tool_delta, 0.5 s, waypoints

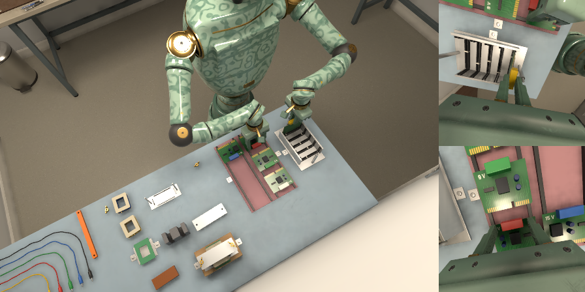R 85 1150 535, 9 98 -19, -89 -1 -46, 64. L 242 1061 598, 1 100 -1, -47 1 88, 13. Base. Camera 1175, -6 91 42, 100 7 0

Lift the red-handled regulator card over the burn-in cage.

R500500500500500500469 L501501530500500500487 B500500500
